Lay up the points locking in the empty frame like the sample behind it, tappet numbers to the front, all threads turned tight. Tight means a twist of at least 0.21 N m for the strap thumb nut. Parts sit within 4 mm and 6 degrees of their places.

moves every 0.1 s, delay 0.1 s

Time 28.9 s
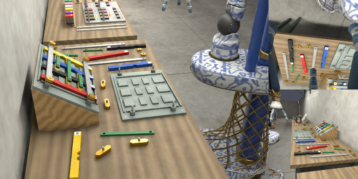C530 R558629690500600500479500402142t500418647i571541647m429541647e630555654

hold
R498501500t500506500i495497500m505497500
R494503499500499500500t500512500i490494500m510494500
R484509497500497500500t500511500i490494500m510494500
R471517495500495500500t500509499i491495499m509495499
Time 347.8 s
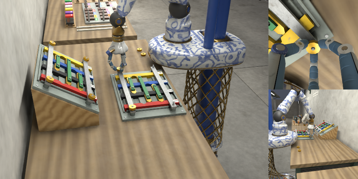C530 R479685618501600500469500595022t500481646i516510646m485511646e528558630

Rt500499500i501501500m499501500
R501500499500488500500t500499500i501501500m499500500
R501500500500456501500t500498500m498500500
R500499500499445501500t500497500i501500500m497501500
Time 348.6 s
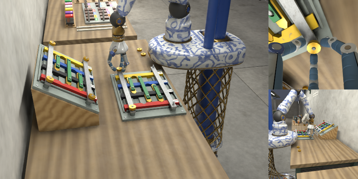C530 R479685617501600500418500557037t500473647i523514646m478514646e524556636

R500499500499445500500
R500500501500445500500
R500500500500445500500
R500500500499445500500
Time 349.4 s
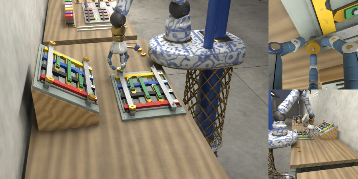C530 R479685617500600500452501412039t500473647i524514647m476514646e516556647

R500500500499445500500
R500500500500445500500
R500500500500444501500t500505500i495497500m503497500
R500500500499444501500
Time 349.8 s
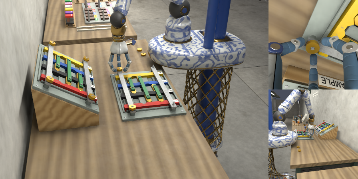C530 R479685617501600500533500406039t500473647i524514647m477514646e511556653

R500500500499457500500t500505500i495497500m503498500
R500500500500480500500t500505500i495497500m504498500
R500500500500495500500t500505500i495497500
Rt500500499i499500500m504498501
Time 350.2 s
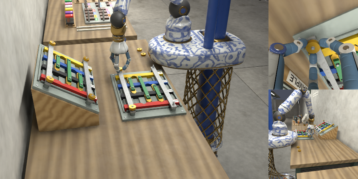C530 R479685617500600500574500433027t500478647i518511647m481511646e509557656

R500500500t500499499m504498500
R500500500500512500500m502499500
R501501500501533500500t500509497i489493495m507496496
R501501500501548499500t500515494i482489490m515491491
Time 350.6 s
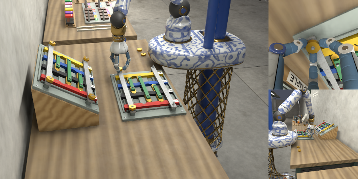C530 R479685617500600500565500424026t500478646i518511647m483511647e510557654

R500500500500552499500t500518492i479488488m519487488
R500500501500552500500t500520491i478487487m521486487
R501499501500552500500t500521490i477485485m522485485
R501499500501552500500m522484485
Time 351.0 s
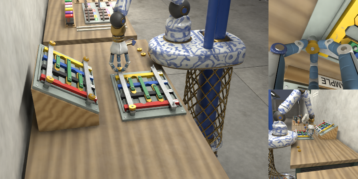C530 R479685617500600500493500400022t500480646i515510646m485511646e514556649

R501500500501552500500
R501500500500552500500
R501499501500552499500e510499486
R501499501500552499500
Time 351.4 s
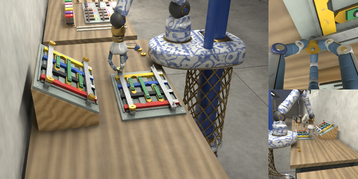C530 R479685617500600500431500427022t500480646i514510646m484511646e517556645

R501500500501552500500
R502500501501552500500
R502500500501552499500
R502500500500548499500
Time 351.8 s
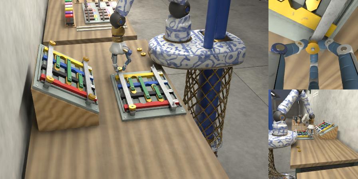C530 R479685617500600500400500507022t500481646i515511646m485512646e522556638

R502499500500539500500
R502499500501533500500
R502500500501531499500
R502500500500530499500
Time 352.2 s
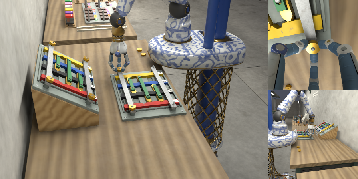C530 R479685617500600500421500561022t500481646i515510646m485512646e524557634

R502499500500530500500m521482485
R502500500501530500500
R502500499501530499500
R502500499500530499500
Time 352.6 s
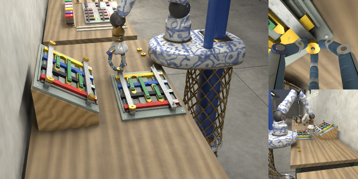C530 R479685618500600500456500590022t500481646i515510646m485512646e527558631

R502500499500530499500
R501500499500531499500i475485484m519481485
R501500499501531500500i474487484m517479486
R501500499501526500500
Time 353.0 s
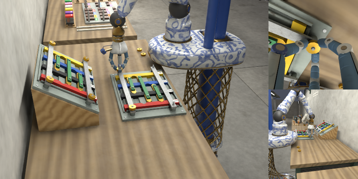C530 R479685618500600500500500600022t500480646i517508646m487513645e529559627

R500500499500518499500
R500500500500500500500t500521489i472490484m515477487
hold
Ri471491484m514476487
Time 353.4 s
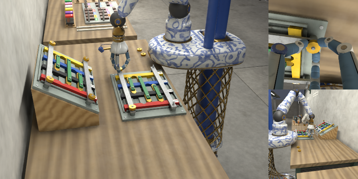C530 R479685618500600500514500599022t500480646i518508646m488513645e530559627

hold
hold
R500500500500502500500m514475486
R500500500500507500500
R500500500500511500500
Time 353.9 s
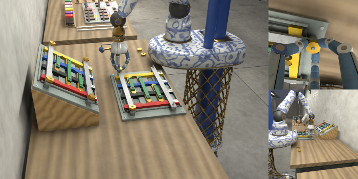C530 R479685618499600500515500599022t500480646i517508646m488513646e530559627

R500500500500509499500i471492484m513474486
hold
hold
R500500500500493500500t500517492i479492489m513481489
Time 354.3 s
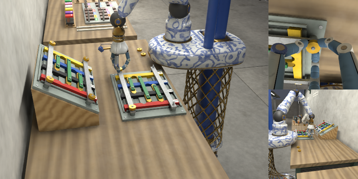C530 R479685618500600500524500597022t500480646i518508646m488513646e530559626

R500500500500483500500t500506498i492498497m504494498
R500499500500470500500t500499500i501500500m500501500
R500498500500459500500t500499500m500501500
R500496500499450500500t500498500i502499500m500502500
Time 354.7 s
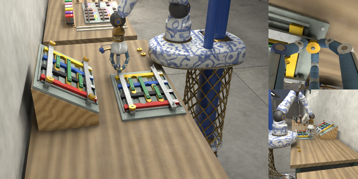C530 R479685618500600501490499599025t500479647i518511647m486513646e528558629

R500493500499445501500t500498499i502499499m499501499
R500490501499442501500t500495499i505502499m494503499
R500489501500441500500t500495500i505503500m492501500
R500490501500442500500i504503500
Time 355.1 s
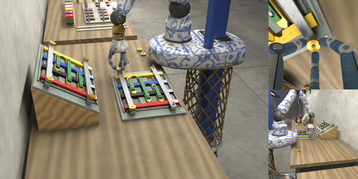C530 R479682618500600500419500559033t500475646i522511646m482516646e526554637

R500490500500443500500m496499500
R500492500500448500500i500502500m498499500
R499494500500456500500i500501500
R499497500500474500500
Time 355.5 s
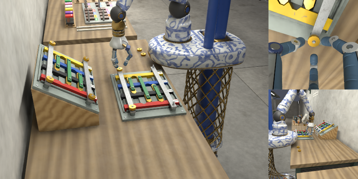C530 R479678618500600501402500482039t500472647i524514646m477515646e524552644

R500498500
hold
hold
hold
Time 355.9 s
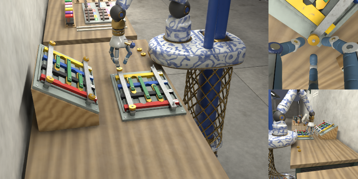C530 R479677618500600501405500468039t500472647i524514646m477514646e524552644

hold
R500498500t500499500i501501500m498500500
R500495500
R500494500t500499500
R500495501
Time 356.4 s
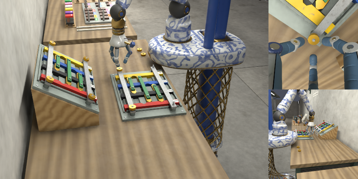C530 R479676618500600500405500468042t500471647i525514646m475514646e525551645

R500497501
hold
hold
hold
B494502500
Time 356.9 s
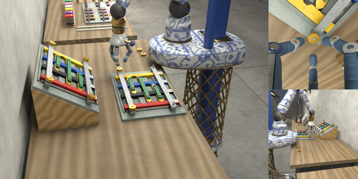C530 R479675618500600500405500468042t500471647i525515646m475515646e525551645

B485506500
B474511500
R502499499 B465514500
B459516500
